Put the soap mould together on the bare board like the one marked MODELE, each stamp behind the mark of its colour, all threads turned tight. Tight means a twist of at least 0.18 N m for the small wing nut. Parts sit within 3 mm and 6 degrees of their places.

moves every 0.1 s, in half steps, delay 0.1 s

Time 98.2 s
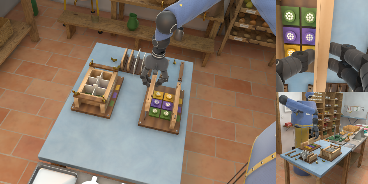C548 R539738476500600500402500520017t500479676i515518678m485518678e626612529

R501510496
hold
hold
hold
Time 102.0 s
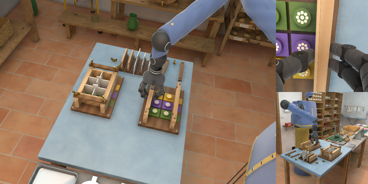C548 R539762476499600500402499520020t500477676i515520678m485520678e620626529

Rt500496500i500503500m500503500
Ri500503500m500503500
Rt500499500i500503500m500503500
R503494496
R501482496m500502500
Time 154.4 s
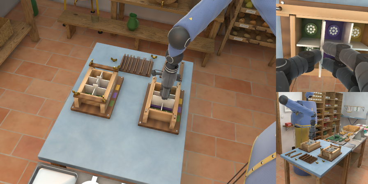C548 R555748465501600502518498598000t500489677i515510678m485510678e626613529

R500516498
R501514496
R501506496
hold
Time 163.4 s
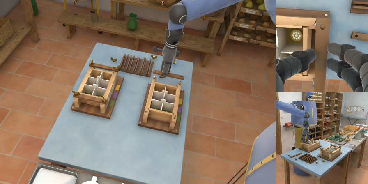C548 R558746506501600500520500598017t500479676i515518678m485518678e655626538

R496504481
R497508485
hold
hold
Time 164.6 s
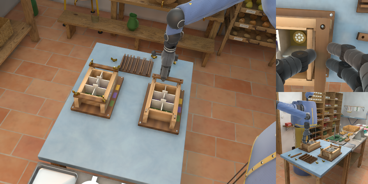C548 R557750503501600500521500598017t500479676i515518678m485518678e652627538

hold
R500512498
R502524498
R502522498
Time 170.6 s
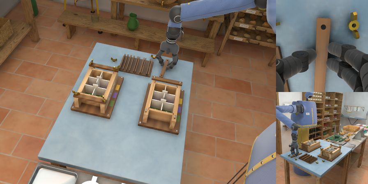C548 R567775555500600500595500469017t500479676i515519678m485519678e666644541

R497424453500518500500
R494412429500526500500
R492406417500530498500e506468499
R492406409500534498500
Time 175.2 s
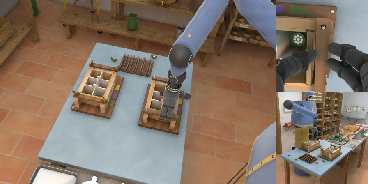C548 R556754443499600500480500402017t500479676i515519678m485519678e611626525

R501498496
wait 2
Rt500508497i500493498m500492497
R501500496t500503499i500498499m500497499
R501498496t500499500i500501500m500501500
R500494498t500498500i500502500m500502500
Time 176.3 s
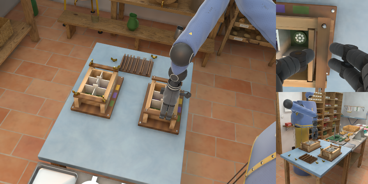C548 R557749445498600500480499402029t500473677i515524678m485525678e615622527

R524472596500490500500t500491500i500510500e610494540
R529484614500488500500e624506543
R529492620500488500500e621514536
R529496620502488498500e614514531
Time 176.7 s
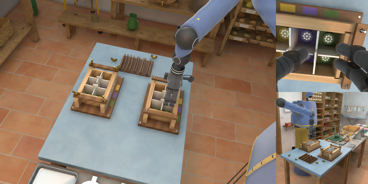C548 R562745468498600499488499401047t500464677i515534678m485534678e639622535

R528498618502490498500e604516523
R528500618502490498500e602518520
R529502620502488500500e593520512
R529502622502488500500e588520509
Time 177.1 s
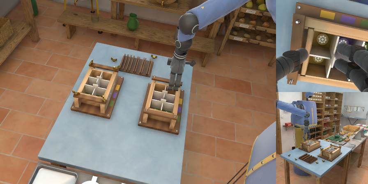C548 R569746497499600499498499400048t500464677i515534678m485534678e661625539

R529510620502488500500e576524507
R528516618502488498500e560522504
R528526616504490499500e550526504
R529534614504490501500e545524501
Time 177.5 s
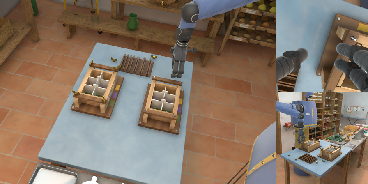C548 R575751522500600499506499400048t500464677i515534678m485534678e675629540

R527538613504490501500
R527542611504490501500
R525540611502488500500
R527540611502488500500
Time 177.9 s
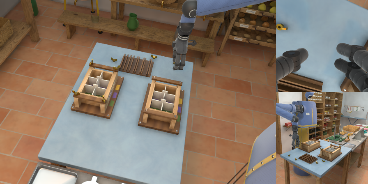C548 R580760546500600498514498401048t500464677i515534678m485534678e681634540

R525538603504490501500
R521532590504492501500
R516522564504494501500
R510512541
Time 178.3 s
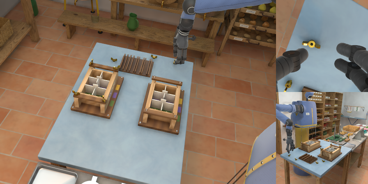C548 R584767564500600499520499402048t500464677i515534678m485534678e682637540

R505504517
hold
hold
hold
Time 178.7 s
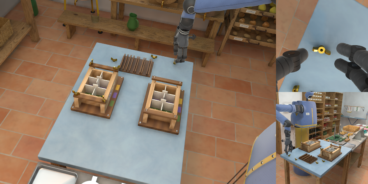C548 R585767565499600500520500402048t500464677i515534678m485534678e683638540

R500508498
R502518498500498498500
R502528498
R502532498e491526502
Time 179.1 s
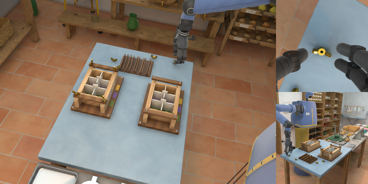C548 R585771565500600500521500402048t500464677i515534678m485534678e681639540

R503528496502500500500e497532504
R503518496e500524502
R501506496e498510502
hold
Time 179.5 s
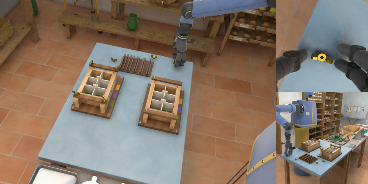C548 R585776565500600500521500402048t500464677i515534678m485534678e681643541

hold
hold
Rt500505500i500496500m500495500
Ri500495500m500494500
Rt500506500i500495500
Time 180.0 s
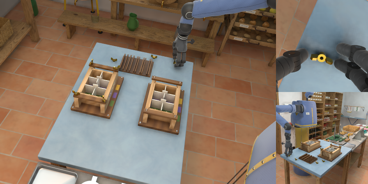C548 R585776565500600500521500402040t500468677i515531678m485530678e681643541

Rt500501500i500499500m500499500
Rt500504499i500497499m500497499
Rt500508498i500494499m500493498
Rt500513496i500491498m500490497
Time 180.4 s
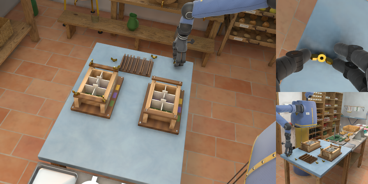C548 R585776565500600501521500402035t500471676i515528677m485529678e681643541

Rm500490497
R500494498t500510497i500495499m500488497
R499480494t500506499i500499500m500490498
R499464485t500504499i500501500m500491498
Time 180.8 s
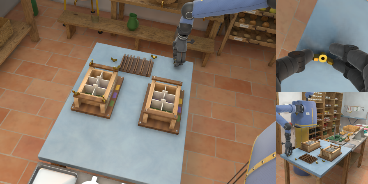C548 R585775565500600500521500402029t500474676i515521676m485530678e681643541

R500448457500498500500t500502500i500503501m500492499
R501438425500496500500t500502500i500504501m500494499
R497434400500496500500t500501500i500504501
R496436387498494500500t500501500m500495499e509484498
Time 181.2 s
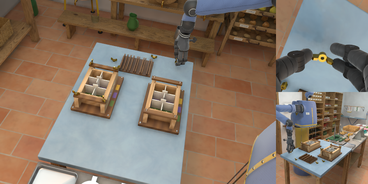C548 R584764552499600501523501403032t500472677i515524677m485529679e687641540

R495438381498494498500i500503501m500496499
R495440381498494498500t500501500
R497440381498494498500
R497438383498494500500i500501500m500497499e488482500
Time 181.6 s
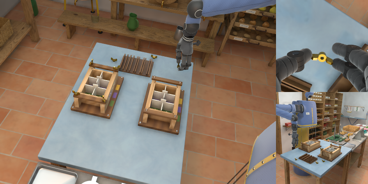C548 R584751528500600501527502404035t500471677i515527678m485529679e687638540

R495438383498494500500t500501499e482478500
R497440383i500501500e470472498
R497456393496496497500e465464499
R497474414496496497500t500503499i500499500m500496499e467466500
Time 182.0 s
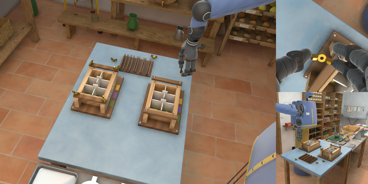C548 R583740505499600501530502405035t500470677i515527678m485529678e682631540

R498498447t500506498i500497499m500494498e474480499
R501514476t500509498i500495499m500492498e488500500
R501514494498498500500i500495499
Rm500491498
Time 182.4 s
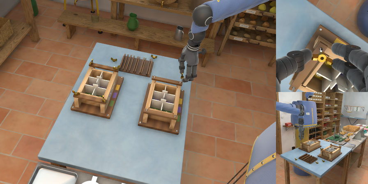C548 R583742499500600500531500405031t500473676i515524677m485529678e678629540

Rt500505499i500499500m500492498
Rt500503499i500502500m500494498
Rt500502500i500503501m500495499
Rt500501500i500504501
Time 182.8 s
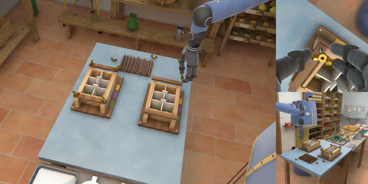C548 R583742498500600500532500405033t500472677i515524677m485529678e678629540

R498502498t500501500m500496499
R498512500500502500500t500501499
R498518500i500502500
R498520500m500497499
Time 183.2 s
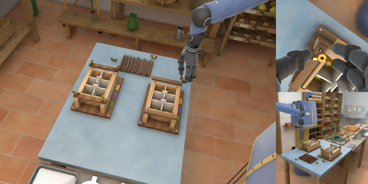C548 R582744499500600500531500405034t500471677i515526678m485529678e677630540

R498516498t500503499i500501500m500496499
Rt500506499i500497500m500494499
Rt500509498i500495499m500491498
Rt500509498i500494499m500490498
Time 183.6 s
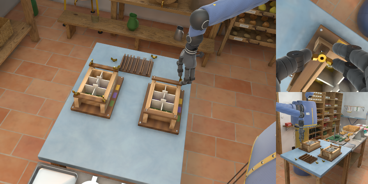C548 R582747499500600500531500405032t500472676i515525678m485529678e676631540

Rt500507498i500497499m500491498
Rt500503499i500501500m500493498
R503500496t500502500m500494499
R503504496t500501500i500503501
R503506496t500501500i500503501m500495499
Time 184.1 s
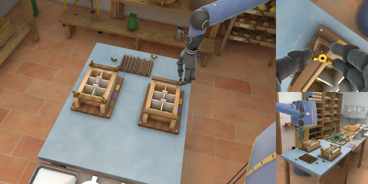C548 R582747499500600500531500405032t500472677i515524677m485529679e676631540

R500508498
R500508498i500502500m500496499
R501506496t500501499
R501502496
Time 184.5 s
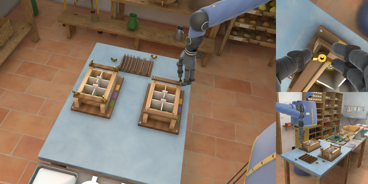C548 R582750499500600500531500405034t500471677i515526678m485529679e676632540

Ri500501500
Rt500503500i500499500
Rt500506499i500497500m500493499
Rt500503499i500499499m500497499
Rt500499500i500501500m500500501
Rt500497500i500503500m500502500
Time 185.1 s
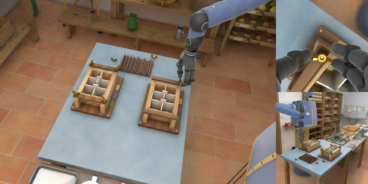C548 R582750499500600500531500405035t500470677i515526677m485530679e676632540

Rt500496500i500505501m500503500
Rt500495500i500506501m500504500
Ri500505500m500504500
Ri500504500
Rm500501499
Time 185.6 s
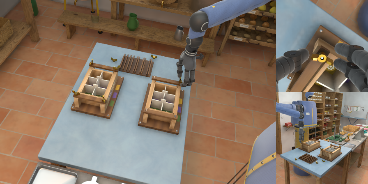C548 R582750499500600500531500405045t500465677i515532678m485534679e676632540

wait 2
R493496493
R482496488
R477496481
R485496475
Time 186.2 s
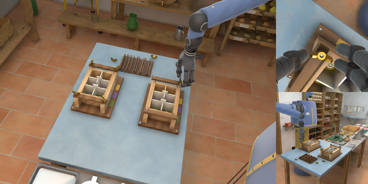C548 R580750498500600500531500405046t500465677i515533678m485534678e672631540

R500498478500498502500
R518500491500496502500
R533500500500492500500
R545500501500488500500e547506499
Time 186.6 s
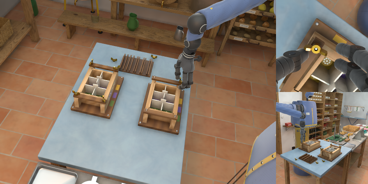C548 R581750495500600500534500406046t500465677i515533678m485534678e674632540

R545500487500486500500
R541498467500484500500
R523496456500482500500
R499496451500482500500
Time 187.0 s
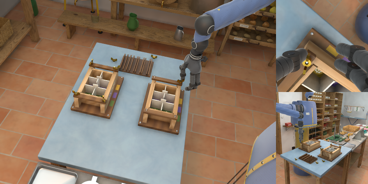C548 R589750490499600500545500411048t500463677i515533678m485534678e679633540

R475498460500482498500t500503499
R455498479500482500500
R454496507500482500500
R467496532500482500500e492494498
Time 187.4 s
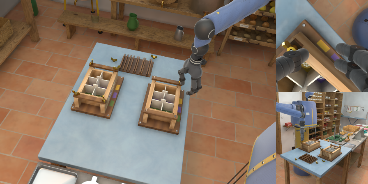C548 R584750486499600500554501416044t500467676i515533678m485534678e670631540

R489498547500482500500
R513498549500482500500t500497501
R535498538500482500500t500496501
R551498518500482502500
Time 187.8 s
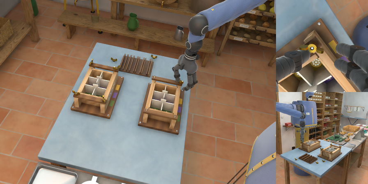C548 R582750495500600500565500424045t500466676i515533678m485534678e676632540

R553498492500482500500
R543496470500484500500
R519496457502484500500t500502500e502496500
R495498452502482500500t500503500
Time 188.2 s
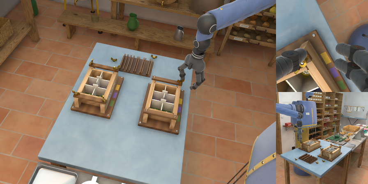C548 R592750494499600500574500433049t500462677i515533678m485534678e683634540

R471498462500482498500t500503500
R455498481498482498500t500502500
R453496509500482500500
R467496534500480500500
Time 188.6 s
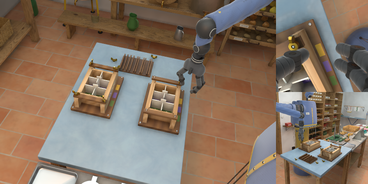C548 R586750488500600500582500442044t500467677i515533678m485534678e673631540

R488498549500480500500t500497500
R512498551500482502500
R535498540500484502500t500497500e562512496
R549496520500484500500
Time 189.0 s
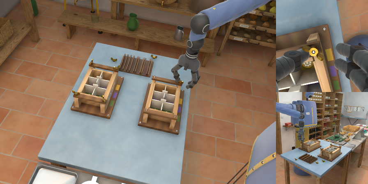C548 R585750498500600500589500455046t500465677i515533678m485534678e680633540

R549496491502482500500
R539496469502482500500
R519498457500482500500
R493498454500482498500t500503499
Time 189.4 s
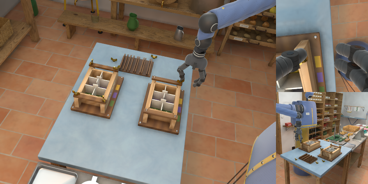C548 R593750497499600500594501466048t500463677i515533678m485534678e687634540

R469498463500482498500t500503500
R452498482500482500500e447484502
R453498511500482500500
R466498536500482500500t500497501
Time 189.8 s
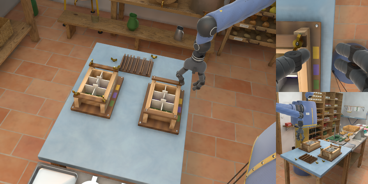C548 R586750492500600500598500480042t500469676i515533678m485534678e676631540

R488498549500482500500t500496501
R512498551500482502500
R533498539500482502500t500497500
R549496518500482500500
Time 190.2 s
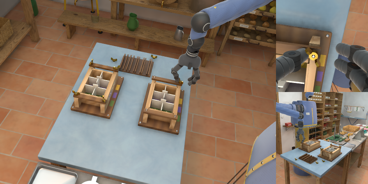C548 R587751502499600499600500493048t500463677i515533678m485534678e683633540

R547496491502482500500
R535496468502484500500t500503499e527504497
R515498456502484498500t500504499e494494501
R490498449500480498500t500503500e465490503
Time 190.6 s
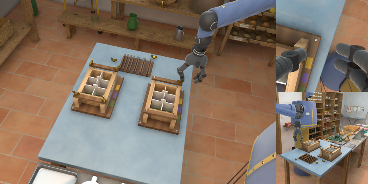C548 R594750499499600500600501505047t500464676i515533678m485534678e688634539

R467498463500480498500t500502500e450490504
R452498486498482500500e451488502
R453498513498482500500t500498501
R464498536500482500500t500497501
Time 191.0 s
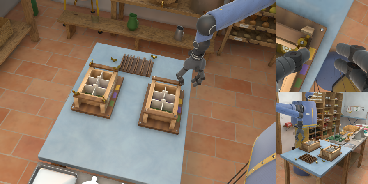C548 R587750495500600500599500517043t500468676i515533678m485534678e678631540

R486498548500482502500t500496501
R510496551500482502500
R531496537t500499500
R545496511502502500500
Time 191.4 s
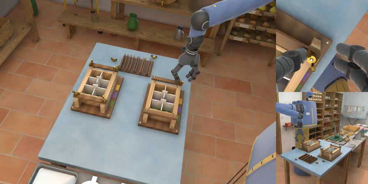C548 R585751505500600499595501530048t500463677i515533678m485534678e684633540

R542498486502528500500e538510495
R529498467502560498500t500504499e516504499
R517498456500580498500t500506499e500502500
R510498451500586498500t500507499e489502502
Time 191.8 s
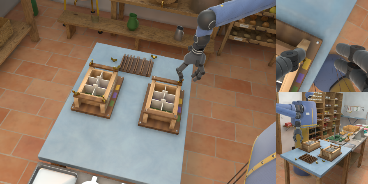C548 R592750502499600500600501502051t500460677i515533678m485534678e688634539

R504498450498586500500t500508499e485500501
R496498448498584500500
R488498447498580500500t500509498
R481498451498574500500t500511498
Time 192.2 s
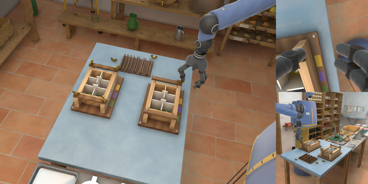C548 R592751495499600501582501443051t500460677i515533678m485534678e683633540

R478498457498560500500t500512498e461494500
R479496463498544500500e465492499
R480496469498530500500t500514497e477496502
R483498474496518501500t500515497e488500500
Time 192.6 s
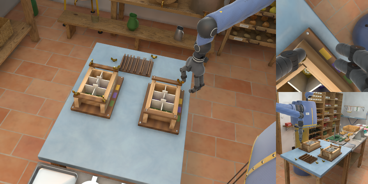C548 R589751490500600501547501412052t500459678i515533678m485534678e676631540

R486498479t500516496e500502500
Rt500517496e504504501
Rt500518496
Rt500519496
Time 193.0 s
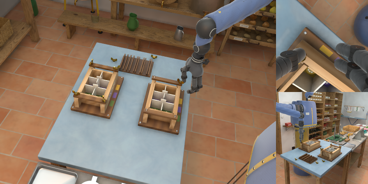C548 R589751489500600501542501409051t500460677i515533678m485534678e675631540

R494496487t500520496
R506494499t500521495
R513486505t500521495
R512472500
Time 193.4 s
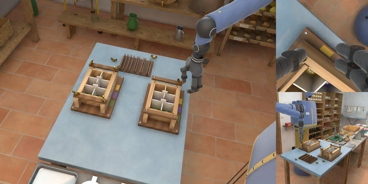C548 R589750490500600500544500410044t500467676i515533678m485534678e679632540

R501460504500492500500
R489456524500488500500t500493502
R475468552500482500500t500486504
R462488580500472500500t500485504
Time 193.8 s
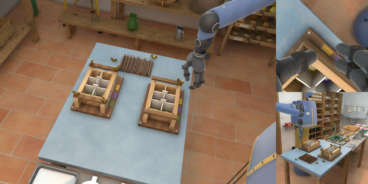C548 R589743494499600500550500413034t500477674i515533678m485534678e683631540

R452508601500466500500e492500500
R448522608502462500500e480498500
R446528608502462500500e469500502
R448532606502464500500e463506503
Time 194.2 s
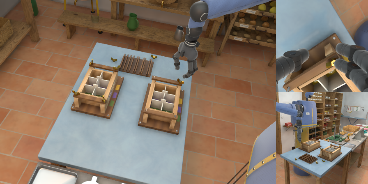C548 R579746515500600499569499428045t500466677i515533678m485534678e678630540

R448534606504464503500e461506502
R451536604504464503500e453508501
R451536604504464503500e447506500
R450536606504464503500e439506498
